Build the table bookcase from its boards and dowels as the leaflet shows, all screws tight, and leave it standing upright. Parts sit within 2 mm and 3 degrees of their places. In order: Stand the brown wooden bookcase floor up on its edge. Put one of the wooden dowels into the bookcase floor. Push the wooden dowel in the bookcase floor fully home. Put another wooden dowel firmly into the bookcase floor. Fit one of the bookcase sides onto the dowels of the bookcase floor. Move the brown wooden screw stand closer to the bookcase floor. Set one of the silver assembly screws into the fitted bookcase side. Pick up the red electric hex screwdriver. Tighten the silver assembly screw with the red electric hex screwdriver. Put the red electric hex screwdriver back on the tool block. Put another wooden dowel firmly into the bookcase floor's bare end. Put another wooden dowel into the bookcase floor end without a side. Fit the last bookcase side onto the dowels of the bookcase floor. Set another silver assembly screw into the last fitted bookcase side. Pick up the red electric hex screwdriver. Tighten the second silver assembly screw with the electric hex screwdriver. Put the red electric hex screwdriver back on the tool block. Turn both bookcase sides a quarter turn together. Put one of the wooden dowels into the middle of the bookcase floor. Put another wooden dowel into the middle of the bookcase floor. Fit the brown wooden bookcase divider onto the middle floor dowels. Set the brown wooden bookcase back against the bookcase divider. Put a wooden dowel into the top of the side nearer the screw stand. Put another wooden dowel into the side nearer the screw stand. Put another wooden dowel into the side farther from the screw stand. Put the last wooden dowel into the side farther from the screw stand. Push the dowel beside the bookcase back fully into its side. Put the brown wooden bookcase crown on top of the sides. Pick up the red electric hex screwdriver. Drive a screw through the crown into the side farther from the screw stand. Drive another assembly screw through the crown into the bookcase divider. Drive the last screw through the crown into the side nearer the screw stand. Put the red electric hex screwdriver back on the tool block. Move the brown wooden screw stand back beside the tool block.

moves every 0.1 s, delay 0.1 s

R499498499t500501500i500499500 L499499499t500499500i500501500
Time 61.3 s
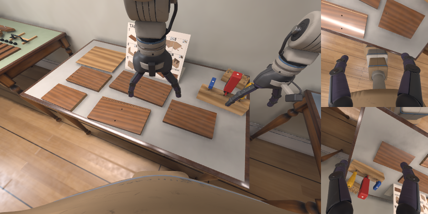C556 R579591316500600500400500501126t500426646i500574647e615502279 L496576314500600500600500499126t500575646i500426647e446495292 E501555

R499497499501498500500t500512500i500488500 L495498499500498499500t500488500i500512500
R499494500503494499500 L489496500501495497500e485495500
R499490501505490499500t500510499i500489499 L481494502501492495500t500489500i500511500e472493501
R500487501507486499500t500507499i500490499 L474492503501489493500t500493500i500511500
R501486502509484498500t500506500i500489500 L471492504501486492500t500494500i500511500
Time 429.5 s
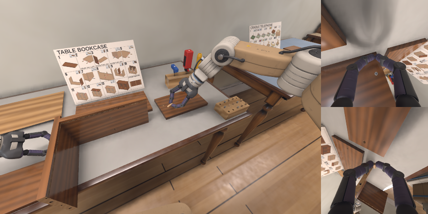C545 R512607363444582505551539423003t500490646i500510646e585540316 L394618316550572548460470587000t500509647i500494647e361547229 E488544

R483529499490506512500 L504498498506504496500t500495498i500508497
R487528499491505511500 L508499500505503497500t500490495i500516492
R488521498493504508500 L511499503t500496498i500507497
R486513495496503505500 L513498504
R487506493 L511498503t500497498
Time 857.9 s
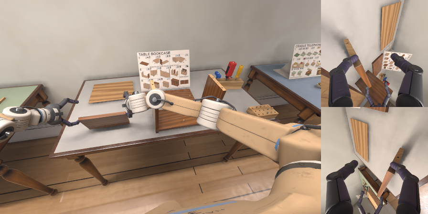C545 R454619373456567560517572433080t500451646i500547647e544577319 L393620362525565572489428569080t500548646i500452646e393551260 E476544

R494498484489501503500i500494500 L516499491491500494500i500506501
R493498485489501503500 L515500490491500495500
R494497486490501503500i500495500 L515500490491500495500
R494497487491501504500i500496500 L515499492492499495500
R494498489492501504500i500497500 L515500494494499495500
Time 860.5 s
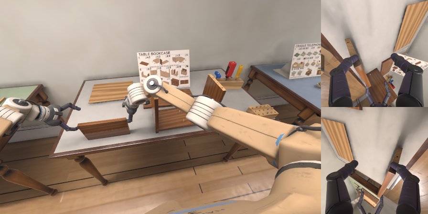C545 R455624368460583540520550416080t500451646i500548646e536575317 L394625357529579553486448584080t500548646i500452647e406559266 E476544

R493495490496502504500 L513499492497498497500
R494495490496502504500 L514498491498498497500
R494497491i500497501 L514499492499499497500i500503500
R493498493 L513500495
R493497495 L513500497
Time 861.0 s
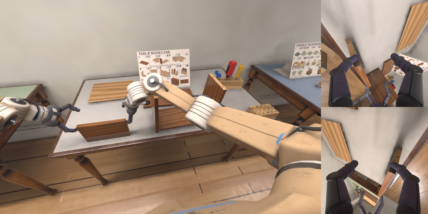C545 R456624365460584536520547414081t500451646i500548647e536574317 L395624354530581550486452586079t500548646i500452646e401552264 E476544

Li500502501
hold
R493496496
Li500501501
R496496497i500499501 L509499499
R502496498 L504499498
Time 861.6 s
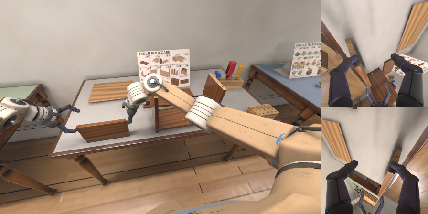C545 R456624365460584536520546414079t500451646i500546647e536575317 L395625353530581550486452587079t500548646i500452646e401552264 E476544

R506491497 L499493497e517515505
R510484495i500499500 L498486493500498498500e513503506
R512476493i500500499 L499478487e492481499
R511468490i500502499 L503469483i500499500
R509465489 L504464483
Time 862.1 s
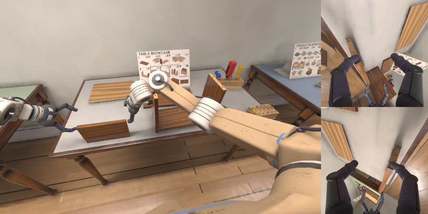C545 R460617363458583537517547413079t500451646i500546647e538576318 L393619351532580551483452586078t500548646i500454647e397547263 E476544

R506473492 L504472486
R501477495501499500500e503471516 L503480490
R504486496499500500500e514459524 L503486493
R508495497498501499500e512470517 L503491495
R506499498
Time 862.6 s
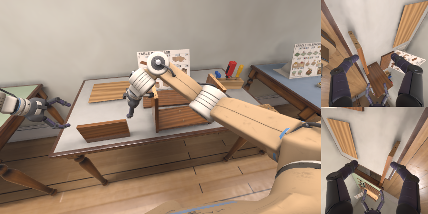C545 R462606360458583537516547413080t500451646i500548647e541564325 L394608347531580551483452586079t500548646i500453647e389540258 E476544

hold
hold
hold
hold
R502498499 L503499497
hold
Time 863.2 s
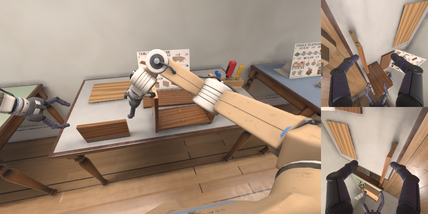C545 R462606360458583536517546413080t500451646i500548647e541563325 L394607347532580550483452586079t500548646i500453647e389540257 E476544

R502498498
L502499497
hold
hold
R501496499e500495500 L502496498e505499504
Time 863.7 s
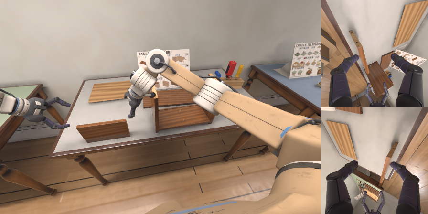C545 R462606360458583536517546413080t500451646i500548647e541563325 L394608347532580550483452586079t500548646i500453647e389540257 E476544

R501491499e500487501 L502491498e506494504
R502484499e501480502 L502484498e506487504
R502478499e501475502 L502479497e505482504
R502474498e500472501 L502474497e505479503
R502473498e499471501 L502473497e505477503
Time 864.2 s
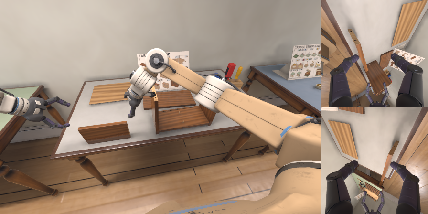C545 R462605360458583536517546413080t500451646i500548647e542559326 L394607347532580550483452586079t500548646i500453647e389538257 E476544

R502475499e499473501 L502475498e505478504
R501479499e499477500 L502478498e505481504
R501479499e499477500 L502479498e505482504
R501479498e499478500 L502480497e505483504
R502478498e499477500 L502479497e505482504
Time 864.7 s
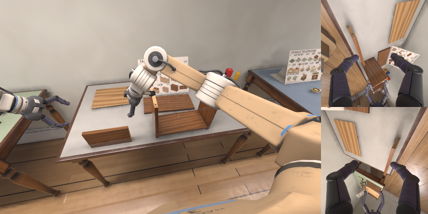C545 R462604360458583536516546413080t500451646i500548647e542557327 L394606347532580550483452586079t500548646i500453647e389537257 E476544

R502479498e499477500 L502478497e505481504
R501478499e499476500 L502477498e505480504
R501479499e499478500 L502479498e505481504
R502480499e499478500 L502480497e505483504
R502479498e499478500 L502480497e505483504
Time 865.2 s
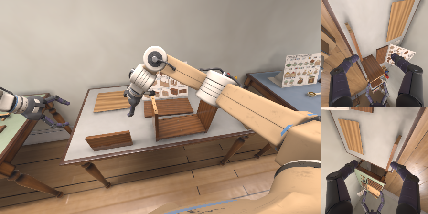C545 R462604361458583536517546413080t500451646i500548647e543556327 L394606347532580550483452586079t500548646i500453647e389538258 E476544

R501478498e499477500 L502479497e505481504
R501477498e499475500 L503477497e505479504
R502479499e500475500 L502478497e505480504
R502483499e500478500 L502482498e506483505
R502489499e500486500 L502489498e505490505
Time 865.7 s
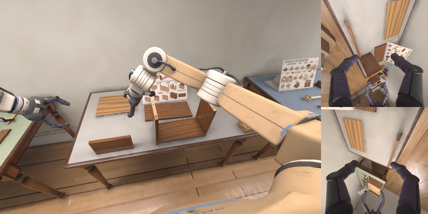C545 R462606361458583536517546413080t500451646i500548647e543556327 L394607347532580550483452586079t500548646i500453647e389538258 E476544

Re499494500 L502496497
hold
hold
hold
B500499499
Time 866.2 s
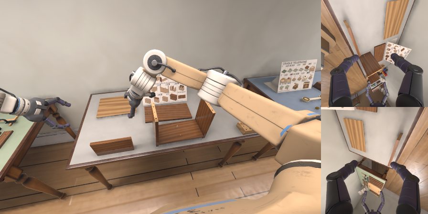C545 R462606361458583536517546413080t500451646i500548647e544557327 L394608347532580550483452586079t500548646i500453647e389539257 E476544

B502494492
B506486480
B509477468
B512468456
B515460445
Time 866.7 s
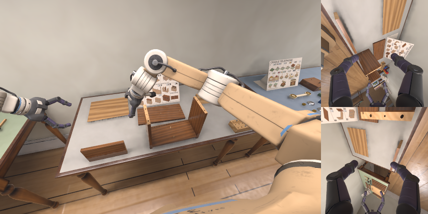C544 R463606362458583536517546413080t500451646i500548647e546557329 L395608348532580550483452586079t500548646i500453647e391540259 E476544

B517453436
B517449430
B518445424
B519443422
B520443421
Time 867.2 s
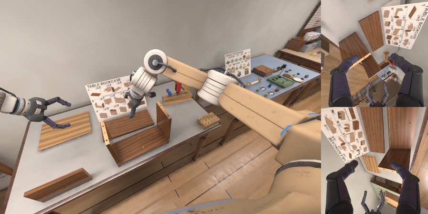C545 R463606361458583536517546413080t500451646i500548647e545557328 L394608347532580550483452586079t500548646i500453647e390539258 E476544

B519446425
B518448429
B516452435
B514459443
B512466453
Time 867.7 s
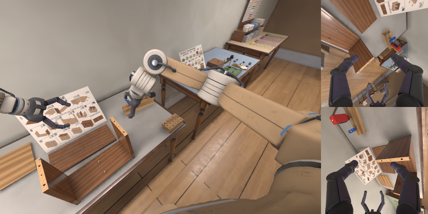C545 R462606360458583536517546413080t500451646i500548647e543557326 L394608347532581550484453587079t500548646i500453647e388539256 E476544

B510474464
B507483477
B503493490
hold
hold
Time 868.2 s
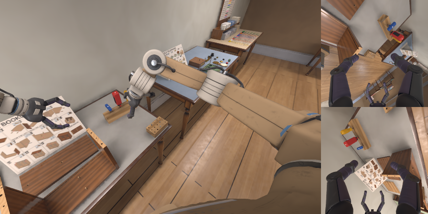C545 R462606360458583536517546413080t500451646i500548647e543556327 L393608347532580550483453586079t500548646i500453647e388539256 E476544

hold
R503499500
hold
hold
hold
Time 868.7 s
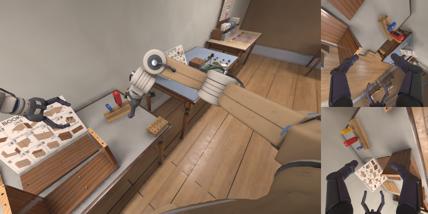C545 R462606360458583536517546413080t500451646i500548647e543557327 L394608347532580550483453586079t500548646i500453647e389539257 E476544

hold
hold
E502500
E515500
E542500
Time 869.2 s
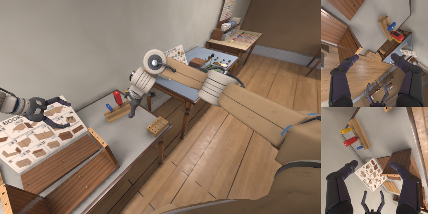C545 R464606361459583537515546413080t500451646i500548647e545557327 L396608349532580550485452587079t500548646i500453647e390539259 E477544

E576500
E607500
E627500
E632500
E623500
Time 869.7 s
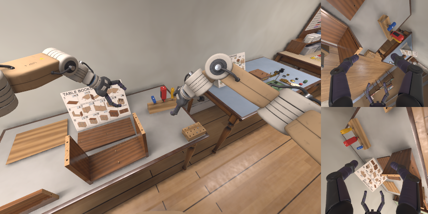C545 R536606361483583553469546417080t500451646i500548647e588557291 L471608386553580526531452582079t500548646i500453647e420539312 E507544

E599500
E564500
hold
hold
hold
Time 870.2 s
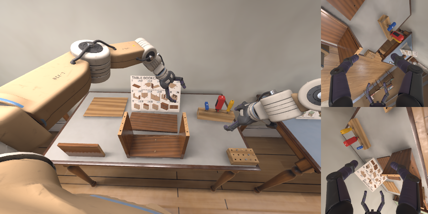C545 R579606341503583555442546433080t500451646i500548647e604557257 L527608386559580506558452567079t500548646i500453647e453539334 E528544

hold
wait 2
L492498495500497503500t500497500i500502499
L483498492499494506500t500488500i500511499
L470498488498492509500
L458499485498490511500t500490500i500512500
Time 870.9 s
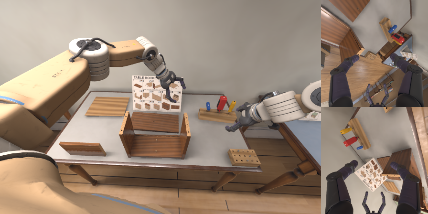C545 R580606340503583555442546433080t500451646i500548647e604557256 L522608385554584509556456570066t500542646i500458646e447537336 E528544

L452499484498490511500t500496500i500508500
L449500483498491511500t500482496i500528493
L449501483497493510500t500493499i500509499
L449502483497493509500t500479494i500527491
L450503484498493508500t500507502i500487503
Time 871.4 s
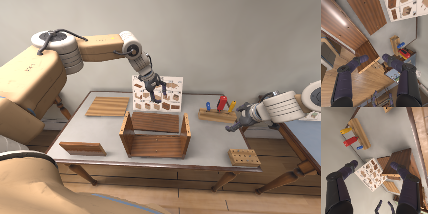C545 R580606341503583555442546433080t500451646i500548647e604557256 L496609378536592513551469580029t500525644i500480644e427533335 E528544

L449503484498493508500
L448504483498494508500
L449504483498494508500t500505501
L450505484498494508500
L451506485498494508500
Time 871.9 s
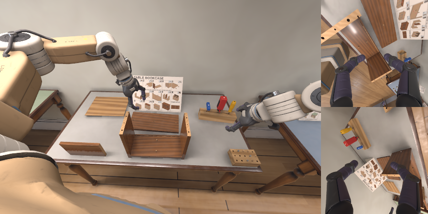C545 R580606341503583555442546433080t500451646i500548647e604557256 L469611370522596515544477587047t500532646i500468646e409534329 E528544

L451507485498494507500
L450508484498494507500
L450508484498494507500
L450509484499494507500
L451511485499494507500
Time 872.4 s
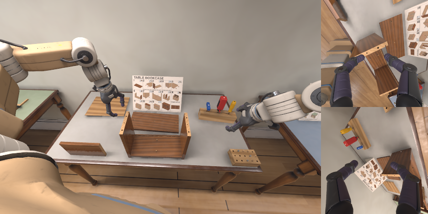C545 R580606341503583555442546433080t500451646i500548647e604557256 L442616363508599514536484592048t500532646i500468646e394536320 E528544

L451512485498494508500
L451514485498494508500
L454515485499494507500
L454517485499493507500
L454519485499493508500
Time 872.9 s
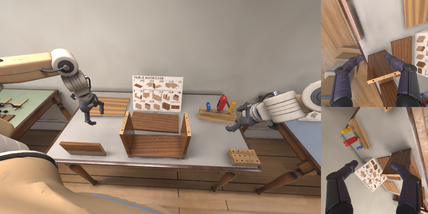C545 R580606341503583555442546433080t500451646i500548647e605557256 L416625355494599511527491596048t500532646i500468646e384541310 E528544

L456522486499493509500
L458525487499493509500
L459530487499493509500
L462533488499492509500
L469535490499492509500
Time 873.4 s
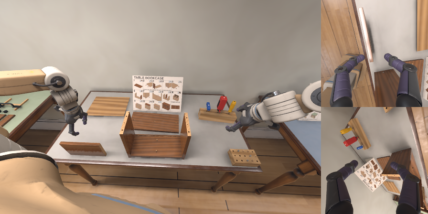C545 R580606341503583555442546433080t500451646i500548647e605557256 L392639349478597506515497599048t500532646i500468646e382544307 E528544

L476537492499493509500
L484535494500494507500
L491529496500496504500
L496522497
L500515497
